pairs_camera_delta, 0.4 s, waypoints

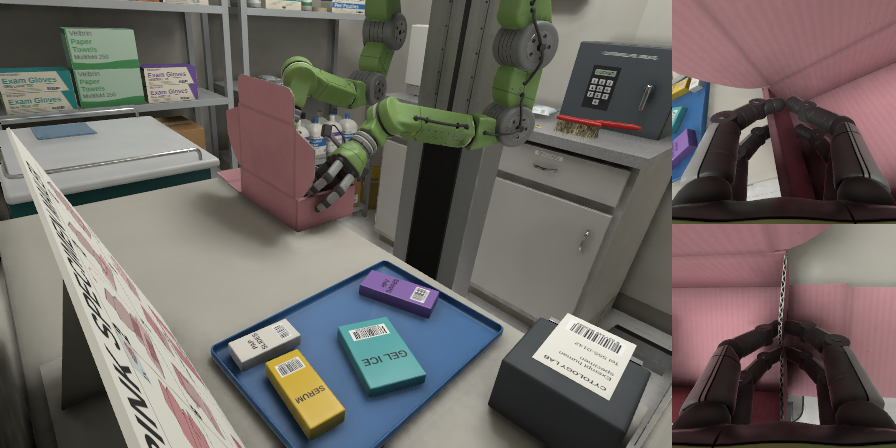R -166 -112 1005, -31 94 14, -68 -32 66, 0, tips 19 -7 146, 18 6 145, -18 7 145, -18 -6 146. L -49 -50 835, -64 72 -25, -41 -5 91, 0, tips 18 9 145, 18 -7 140, -18 -13 147, -18 21 145. Base. Camera 1279, 5 -89 -46

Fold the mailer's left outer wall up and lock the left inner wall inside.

R: position x=-1 y=+2 z=-1 rotation rx=+0.2 ry=+0.0 rz=-0.1 thumb thumb_x=+0 thumb_y=+23 thumb_z=-14 index index_x=+0 index_y=-32 index_z=-20 middle middle_x=+0 middle_y=-33 middle_z=-21 ring ring_x=+0 ring_y=+33 ring_z=-22 | L: position x=+2 y=+15 z=+6 rotation rx=+1.6 ry=+0.1 rz=-0.9 thumb thumb_x=+0 thumb_y=-14 thumb_z=-7 index index_x=+0 index_y=+12 index_z=-4 middle middle_x=+0 middle_y=+28 middle_z=-14 ring ring_x=+0 ring_y=-19 ring_z=-7 | base forward=+0 left=+0 turn_left=+0.0
